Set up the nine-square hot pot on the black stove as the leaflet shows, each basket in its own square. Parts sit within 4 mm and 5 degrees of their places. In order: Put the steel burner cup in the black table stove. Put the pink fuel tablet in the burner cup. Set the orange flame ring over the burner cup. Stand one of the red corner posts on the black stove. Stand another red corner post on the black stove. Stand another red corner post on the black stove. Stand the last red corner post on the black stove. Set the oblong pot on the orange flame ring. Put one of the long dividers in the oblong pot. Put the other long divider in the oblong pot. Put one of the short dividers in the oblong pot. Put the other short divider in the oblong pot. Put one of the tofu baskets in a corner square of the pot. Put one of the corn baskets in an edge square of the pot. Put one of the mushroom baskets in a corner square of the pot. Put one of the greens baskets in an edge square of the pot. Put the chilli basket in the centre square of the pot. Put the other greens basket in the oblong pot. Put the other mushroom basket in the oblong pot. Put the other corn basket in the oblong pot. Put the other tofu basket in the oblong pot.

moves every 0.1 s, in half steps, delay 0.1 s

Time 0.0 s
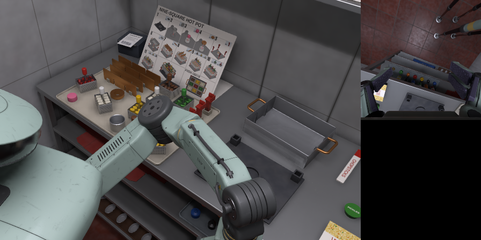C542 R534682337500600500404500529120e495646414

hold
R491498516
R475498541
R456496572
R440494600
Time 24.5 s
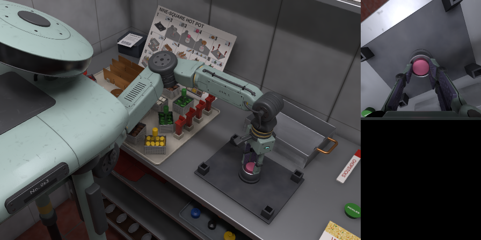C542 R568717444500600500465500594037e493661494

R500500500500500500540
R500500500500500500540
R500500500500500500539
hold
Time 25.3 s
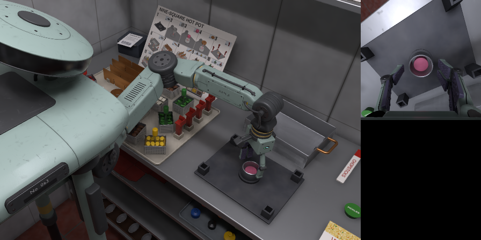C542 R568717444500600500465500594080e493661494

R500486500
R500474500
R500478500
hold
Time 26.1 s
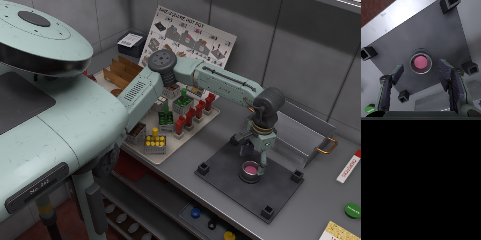C542 R568713444500600500465500594080e493660493

R454442538501496498500e448470519
R425454564502494501500e414474536
R409476579500492500500e394490546
R402492584499490502500e384504546
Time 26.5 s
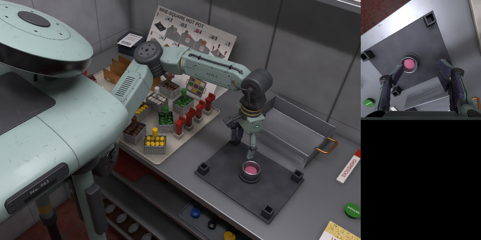C542 R556702453500600501462499592080e482655497

R396498590499490502500e375512541
R396498587500492503500e376516530
R394498588500490503500e372518522
R396500587500490503500e374520511
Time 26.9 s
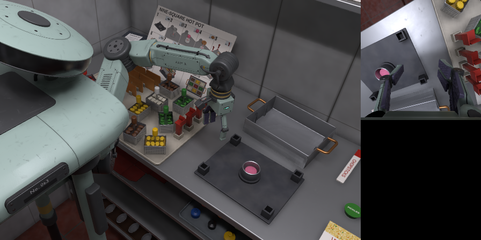C542 R534702471501600501456500590080e456657505

R397500588502492501500e376522503
R397500588500492500500e374506486
R397498588499490502500e376492473
R397498588500490503500e387500468
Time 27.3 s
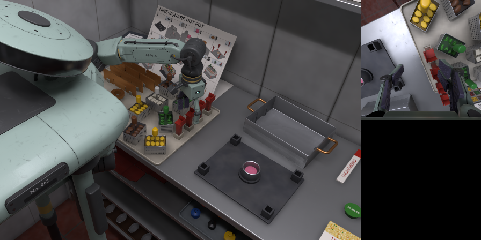C542 R512701489501600500449500586080e428660505

R397498588500490503500e394492458
R398498586502492501500e403490453
R396498587502492501500e413502456
R398500586502490501500e428508459
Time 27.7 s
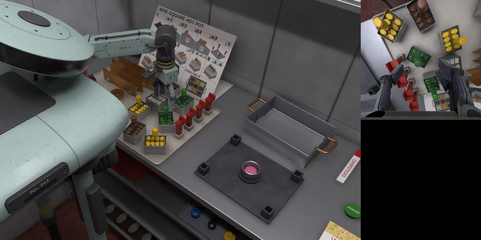C542 R490701507501600501444500583080e405659496

R396500590500490503500e434488451
R398498586500490500500e446488455
R397496588502490501500e455502464
R398500586502490501500e466512475
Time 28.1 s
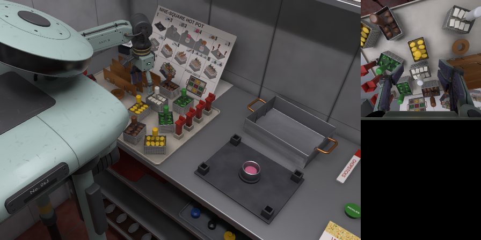C542 R468700526501600500438500578080e391659486

R401504586502492501500e475516484
R402512584502492501500e478516486
R416546572502492501500
R441578553502494501500
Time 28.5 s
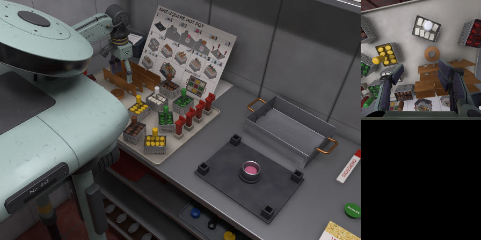C542 R447702543500600500433500574080e384662482

R466582529
R490562510e491528498
R502534501
hold
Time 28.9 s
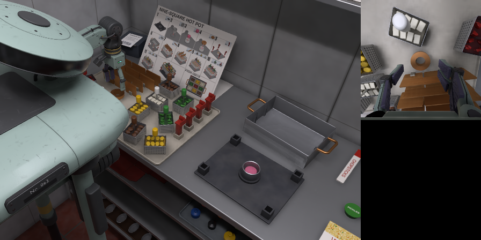C542 R441717548500600500432500573080e381671482

hold
hold
R501524498
R500546497
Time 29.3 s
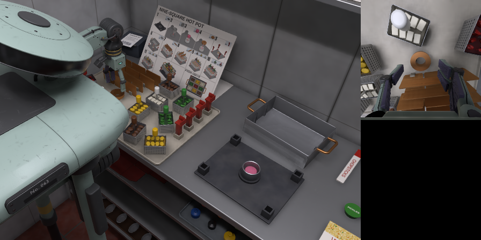C542 R441718548500600501432499573080e381671481

R498554499
R500542500500498500500
R500526500
R500510500e500498500
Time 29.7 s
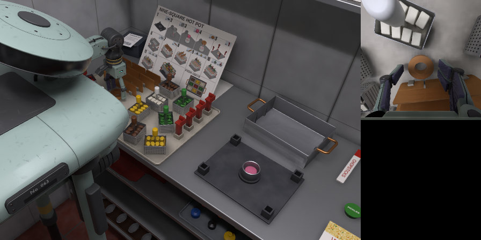C542 R441728548500600501431499573080e380677481

hold
hold
R500500500500500500471
hold
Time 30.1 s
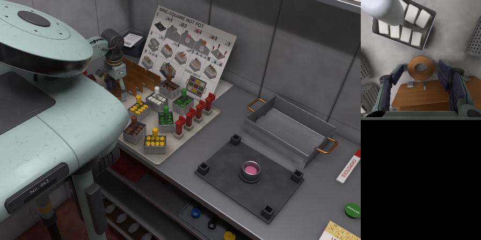C542 R441728548500600501431499573080e380677481

hold
hold
hold
hold
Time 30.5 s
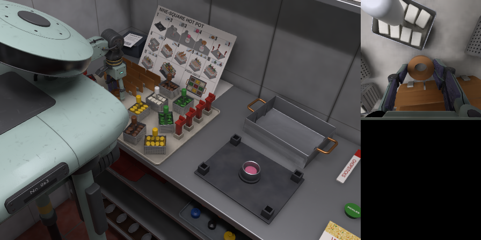C542 R441728548500600501431499573059e380677481

hold
hold
R500496500
R500472500500500500490
R501440498
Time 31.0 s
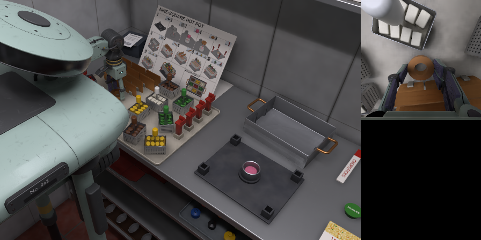C542 R441728548500600501431499573059e380676481

R505402496e512450501
R513384490498500499500e516436499
R537392467
R566414445
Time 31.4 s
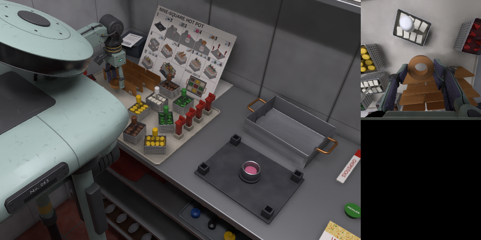C542 R442710547500600501431499573059e382667481

R590450425e522462507
R599480417e526470512
R603496412e531478518
R602500414e537484525
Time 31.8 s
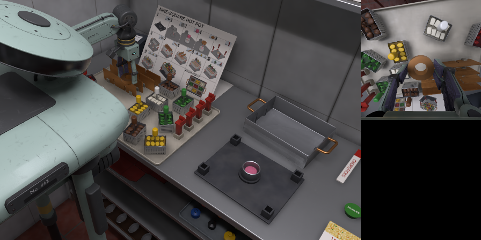C542 R459698533500600501431499573059e387659483

R607500410e547478527
R607500410e556472529
R604500410e563470529
R603500412e572472531
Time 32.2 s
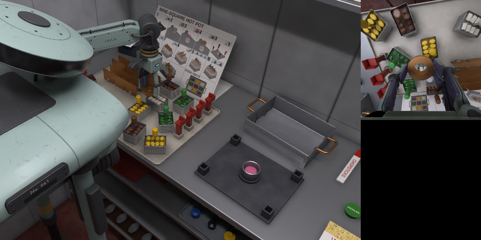C542 R481698515499600501431499573059e396654488

R603500412e584498545
R606500412e597504547
R606500412
R602500414e614502535
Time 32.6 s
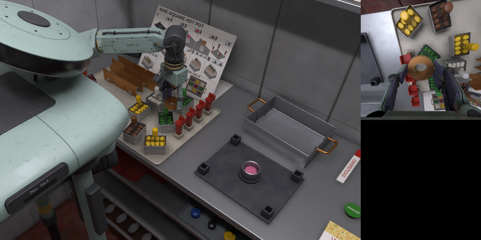C542 R503698497500600501431499573059e414651497

R603498412e620504530
R604500413e629508521
R602500414e633508509
R603500412e631500495
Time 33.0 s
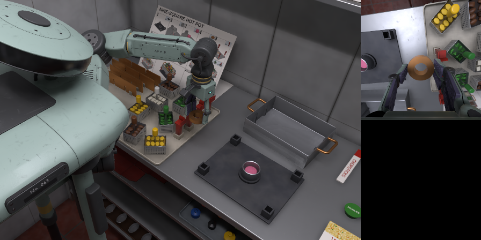C542 R525697479499600501431499573059e439650503

R603500415e624488480
R604498413e632510476
R602502414e630518469
R600512415e621512458
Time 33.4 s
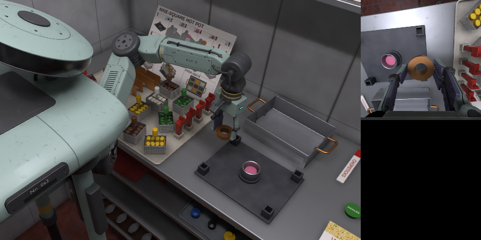C542 R547697460499600500431499573059e467650500

R587540427e597512460
R570568443e574528470
R541574468e544532488
R517560490e516528502
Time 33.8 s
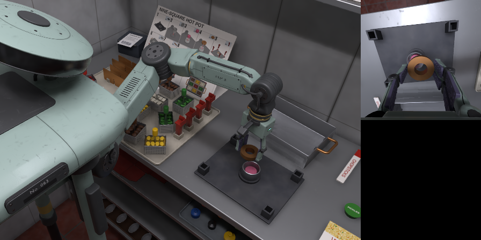C542 R565705445499600501431499573059e490654492

R503534500e501516506
Re498506503
hold
hold
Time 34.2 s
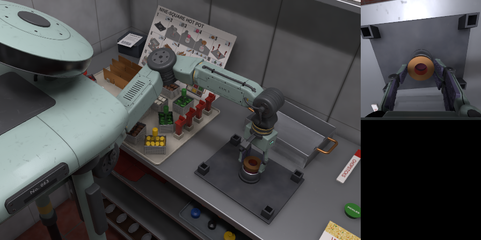C542 R567713443500600500431500573059e492658493

R499502502
R500504503
R502508504
R502508504
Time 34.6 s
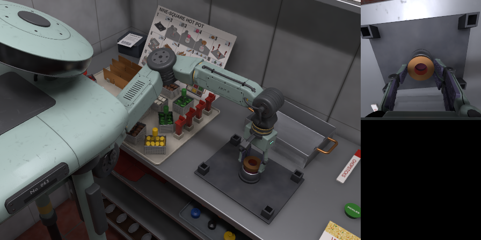C542 R567714444500600500431500573059e492658493

R500510503
R499510502
R498510499
R498510499
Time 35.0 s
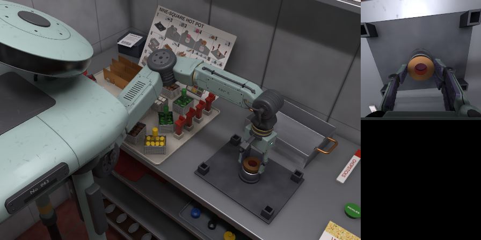C542 R568716444500600500431500573059e492660493

R500510500
hold
R500502500
hold
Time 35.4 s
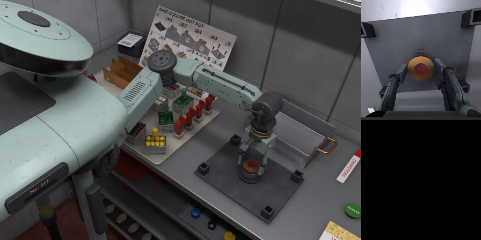C542 R567718444500600500431500573059e492660494

hold
R500502500500500500512
hold
hold
hold
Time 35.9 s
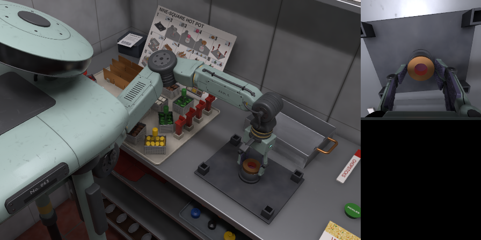C542 R568718444500600501431499573067e492660493

hold
hold
R499486502
R498458506
R489444532500498500500e476472505
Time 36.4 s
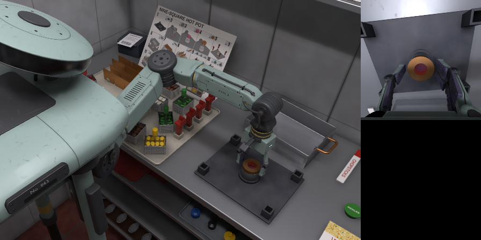C542 R567717444500600500431500573071e492660493

R475448574500496500500e446476522
R462464609499496502500e427490535
R458476623499494502500e420500538
R456482627500494500500e419502535
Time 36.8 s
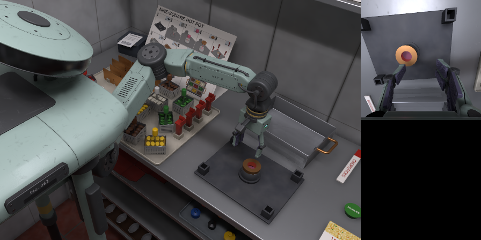C542 R562707457500600500430500571071e482656497

R455482624500494500500e424504528
R454482625502494501500e432504521
R455484628502494501500e438504516
R457484625502494501500e446504512
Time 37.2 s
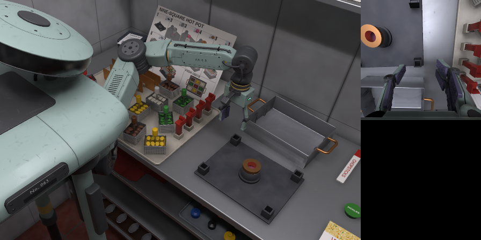C542 R553703484500600500427500568071e466657503

R457482625502494501500e451502509
R457482625500494500500e460504507
R457482622502494501500e469502505
R462492604502494501500e478502503
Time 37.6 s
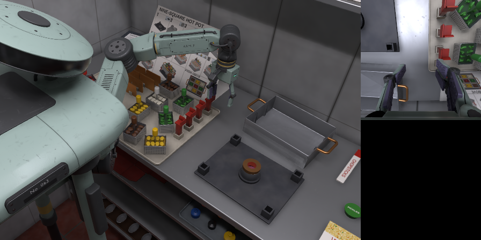C542 R543699510500600499424500565071e455658506

R476506569
R489512534503498500500
hold
R499502502
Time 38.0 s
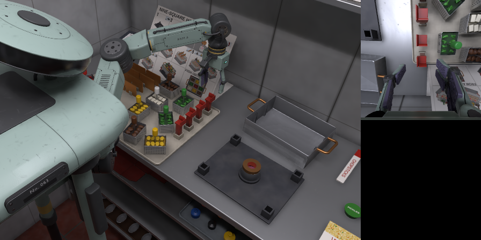C542 R537699526500600500422500563071e452659506

R500500500
hold
R500512500500500500475
R500532500
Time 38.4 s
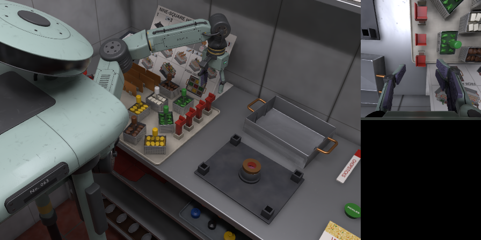C542 R537699527500600500422500562071e451659506

R500550500
R500558500e492524507
R500558500e492524507
R500550500e494522505
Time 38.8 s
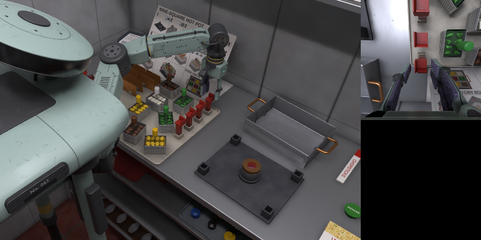C542 R537710527500600500422500562046e450664508

R500534500
R500516500
R500502500
hold
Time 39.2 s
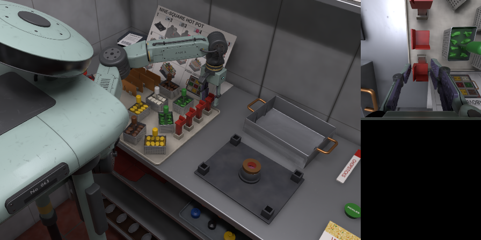C542 R537716527500600500422500562046e449667508

hold
R500500500500500500475
hold
hold
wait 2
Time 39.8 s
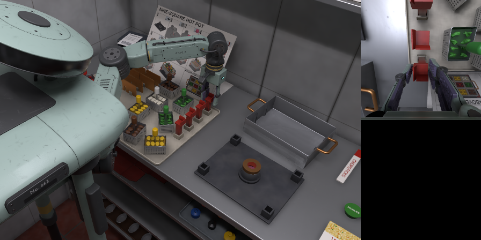C542 R537716527500600500422500562035e449667508

hold
hold
hold
R500484500
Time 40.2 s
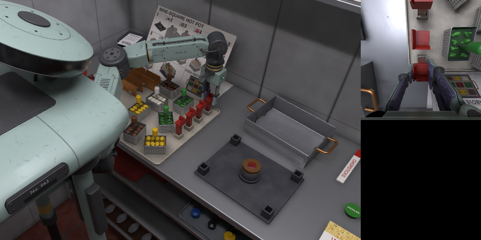C542 R537716527500600500422500562029e449667509

R500458500
R511436486
R531428461e532460487
R555444433e554462485
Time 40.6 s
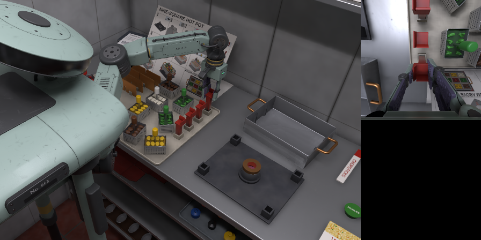C542 R537709526500600500422500562029e450664508

R571472411499500502500e566478485
R581496401e575490483
R584502398498502499500e580494480
R586500394e582494474
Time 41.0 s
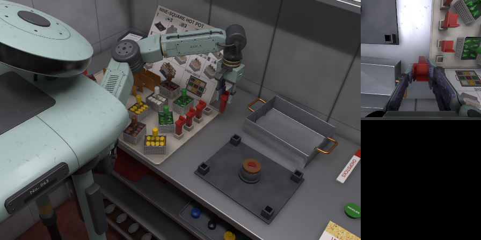C542 R551701509499600500422499562029e464659505

R581500398500502500500e583496469
R583500395e589496461
R585502396e588498456
R582502399e585498449
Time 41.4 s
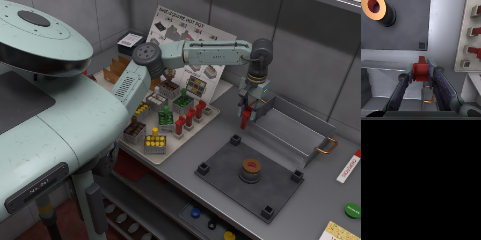C542 R570701487499600500423499564029e482658498

R583500395500502497500e589500441
R583500395e586502434
R582500399501502498500e586504424
R581500401e586506414
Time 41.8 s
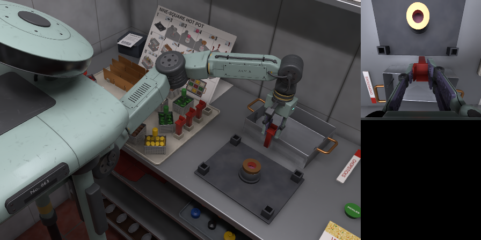C542 R587702466499600500423500564029e501658486

R582502399e580508405
R569504414e564508413
R549506441500502497500e544510438
R528506469e523506465
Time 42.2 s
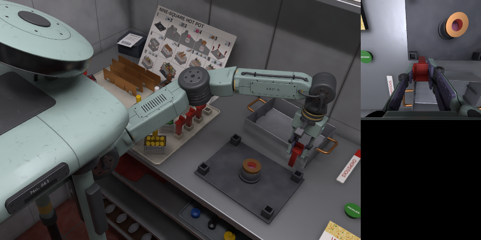C542 R604702446499600500424499565029e519659467

R510504490
R501500498
hold
hold
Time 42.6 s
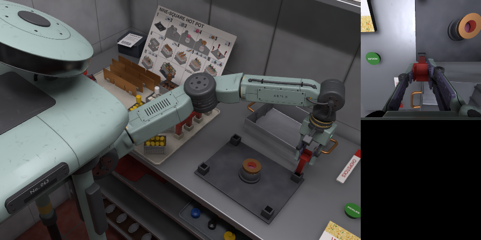C542 R608703441500600500424500565029e522660462

R500500503
R502504504
R500508503
R500510500
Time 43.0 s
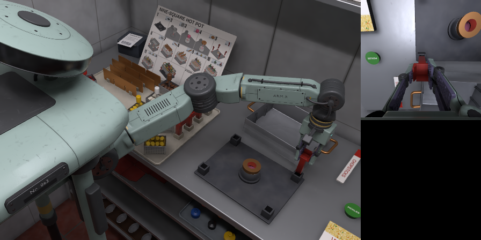C542 R608704442500600500424500565029e522660462

R500510500
R500512500
R500512500
R500510500
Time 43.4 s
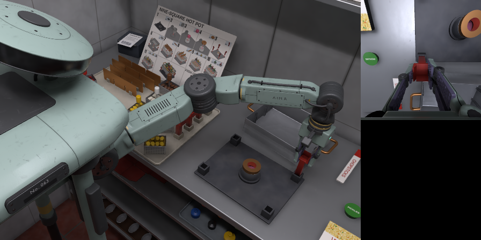C542 R608706442500600500424500565029e522661463

R500508500
R500510500
R500510500
R500510500
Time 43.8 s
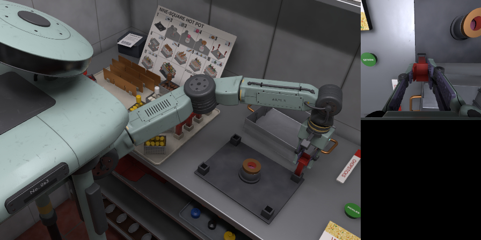C542 R608709442500600500424500565029e522663464

R500510500
R500510500
R500510500
R500510500
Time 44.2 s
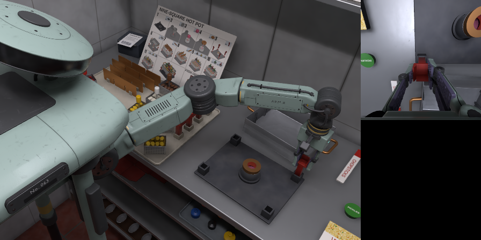C542 R608711442500600500424500565029e522664464

R500510500
R500510500
R500508500
hold
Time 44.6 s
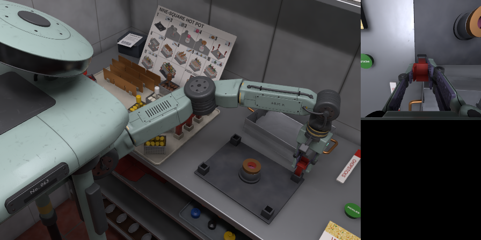C542 R608713442500600500424500565029e522665465

hold
R500500500501500498517
hold
hold
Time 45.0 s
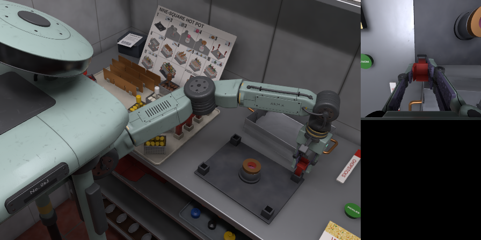C542 R608713442500600500424500565033e522665465

hold
hold
hold
R500494500
R500470500
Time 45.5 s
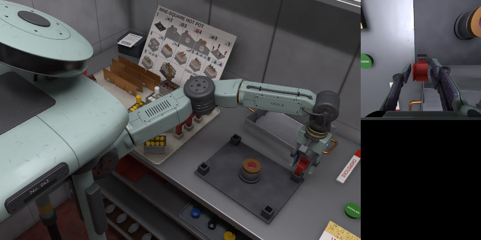C542 R608713442500600500424500565046e521665465

R496444502e496468489
R469428515e479456514
R440432530e456460549
R410454548499498502500e428468583
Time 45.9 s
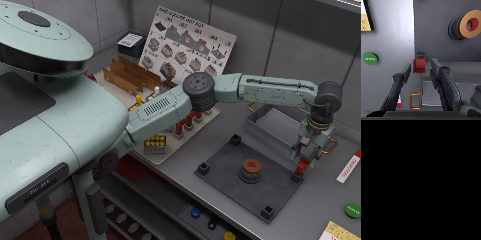C542 R606704443500600500424500565046e520660465

R391482556e409480599
R382498562e396488600
R376500563e390492590
R377498561499498502500e388494576
